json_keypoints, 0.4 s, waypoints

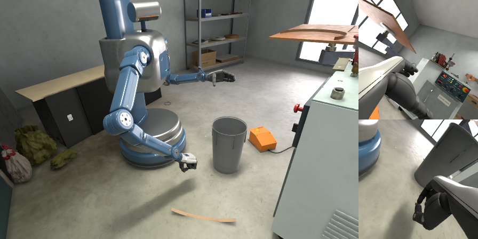R 409 -376 131, 5 0 -100, 68 74 4, 0, tips 24 58 154, 26 82 156, 9 62 96, -14 59 85, -30 57 77. L 617 152 641, 40 -91 -10, -87 -34 -35, 136, tips 21 15 175, 30 -148 177, 6 -149 178, -18 -150 173, -40 -147 146. Camera 634 -1420 1204, -21 83 -51, 97 22 -5
{"right": {"points": [402.4, -376.2, 251.2, 401.8, -383.1, 131.0, 415.4, -368.4, 131.7], "thumb": [24.1, 57.8, 154.4], "index": [25.6, 82.1, 156.4], "middle": [9.4, 62.4, 95.8], "ring": [-14.1, 59.0, 84.9], "little": [-30.2, 56.8, 77.0]}, "left": {"points": [568.7, 261.3, 652.9, 548.8, 125.2, 613.0, 684.8, 178.8, 668.3], "thumb": [21.3, 15.4, 175.3], "index": [29.9, -148.4, 177.0], "middle": [5.6, -149.0, 177.9], "ring": [-17.8, -149.9, 172.6], "little": [-39.9, -147.0, 145.9]}}

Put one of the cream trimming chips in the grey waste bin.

{"right": {"points": [427.2, -349.0, 343.1, 434.4, -353.7, 223.0, 449.7, -340.3, 225.1], "thumb": [24.7, 60.4, 153.3], "index": [26.6, 78.6, 155.4], "middle": [9.4, 63.4, 92.4], "ring": [-14.0, 60.0, 82.4], "little": [-30.3, 57.9, 75.4]}, "left": {"points": [568.9, 261.1, 652.6, 549.1, 125.0, 612.7, 685.0, 178.7, 668.0]}}
